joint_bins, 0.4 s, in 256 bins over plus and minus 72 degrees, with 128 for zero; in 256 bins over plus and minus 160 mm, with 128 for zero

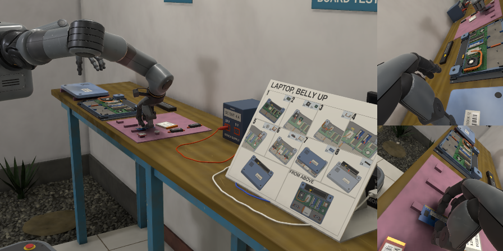R joints 39 101 -56 117 129 -48 -67, 447 -326 10, 0 -1 -100, 25 97 -1, 3, tips 17 31 108, 25 58 109, 6 44 75, -13 40 66. L joints 30 70 -14 91 115 -71 -53, 590 319 124, 11 -24 -97, -38 89 -26, 96, tips 17 13 122, 29 -106 123, 6 -107 125, -18 -107 121. Torso joints 568. Base. Camera -518 -1682 490, 63 73 -27, 76 -65 0

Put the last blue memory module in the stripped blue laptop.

128 129 128 128 128 128 128 46 128 119 129 129 140 128 128 128 128 128 128 128 128 128 128 128 128 128 128 255 128 128 128 128 128 128 128 128 128 128 128 128 128 128 128 128
